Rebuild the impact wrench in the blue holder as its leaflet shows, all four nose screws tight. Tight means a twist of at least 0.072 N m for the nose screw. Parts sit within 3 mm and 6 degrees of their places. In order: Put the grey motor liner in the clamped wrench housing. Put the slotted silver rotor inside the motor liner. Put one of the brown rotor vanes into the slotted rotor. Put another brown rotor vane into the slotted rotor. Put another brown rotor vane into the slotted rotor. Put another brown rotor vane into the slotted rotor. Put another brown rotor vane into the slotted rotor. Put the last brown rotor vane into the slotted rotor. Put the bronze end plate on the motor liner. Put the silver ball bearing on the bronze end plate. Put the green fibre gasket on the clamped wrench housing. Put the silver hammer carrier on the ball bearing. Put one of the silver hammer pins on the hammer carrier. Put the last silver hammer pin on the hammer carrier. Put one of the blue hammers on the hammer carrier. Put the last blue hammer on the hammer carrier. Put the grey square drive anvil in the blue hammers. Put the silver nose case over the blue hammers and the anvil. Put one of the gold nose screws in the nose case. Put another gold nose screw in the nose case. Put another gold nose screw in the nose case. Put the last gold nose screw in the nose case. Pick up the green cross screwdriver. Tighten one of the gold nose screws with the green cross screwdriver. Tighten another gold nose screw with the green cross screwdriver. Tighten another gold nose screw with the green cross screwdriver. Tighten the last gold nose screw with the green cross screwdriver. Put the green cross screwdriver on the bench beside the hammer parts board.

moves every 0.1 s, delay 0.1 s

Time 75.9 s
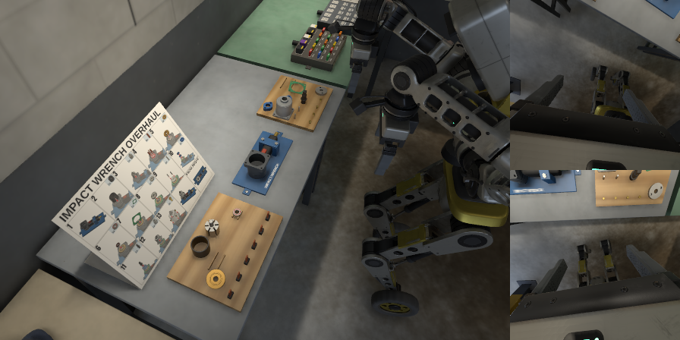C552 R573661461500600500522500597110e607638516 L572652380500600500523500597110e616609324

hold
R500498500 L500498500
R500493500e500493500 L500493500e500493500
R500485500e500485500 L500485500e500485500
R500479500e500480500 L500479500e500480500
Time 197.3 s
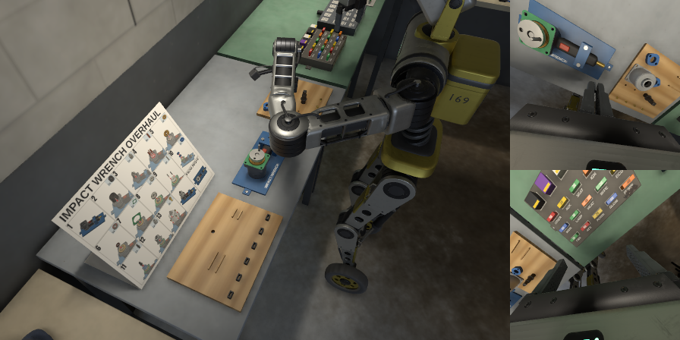C552 R593685579500600500581500559110e665634572 L517688452500600501516499599005e520640379

L476500455
L476500456
L476500456
L477501458
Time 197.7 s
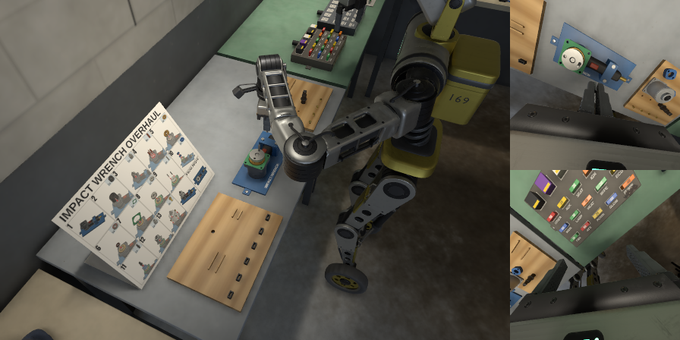C552 R593685579500600500581500559110e665634572 L506688432500600501516499599005e527639363

L479503463
L485511475
L492519486
L497521495
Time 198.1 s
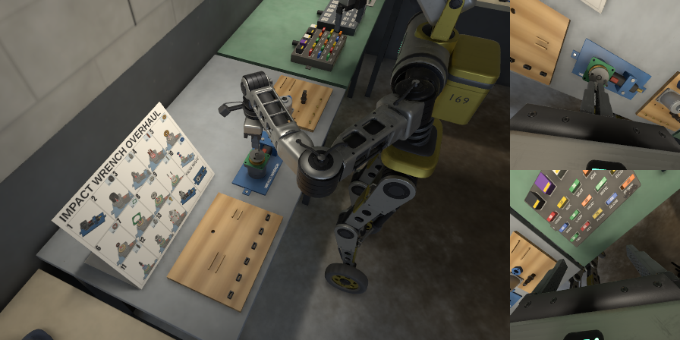C552 R593685579500600500581500559110e665634572 L499693420500600501516499599005e532639355

L499518499
L500510500
L500504500
hold
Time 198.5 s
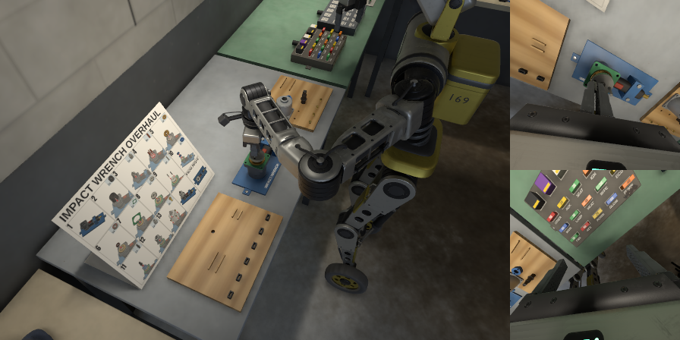C552 R593685579500600500581500559110e665634572 L499698419500600500516500599005e533641355

hold
hold
L500502501
L500504501
L500506500
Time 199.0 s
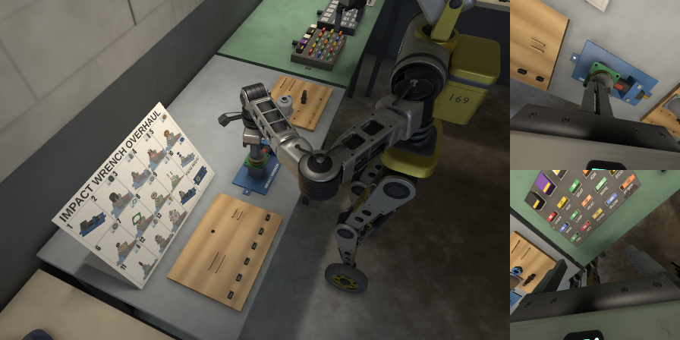C552 R593685579500600500581500559110e665634572 L499699420500600500516500599005e533641356

L500506499
L501505500
L500504500
hold
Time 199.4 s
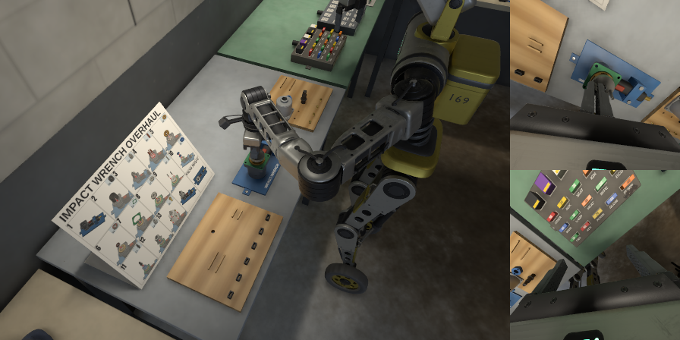C552 R593685579500600500581500559110e665634572 L499701420500600500516500599005e533642356

L500500500
hold
L500500500500500501515
L500500500500500500506
hold
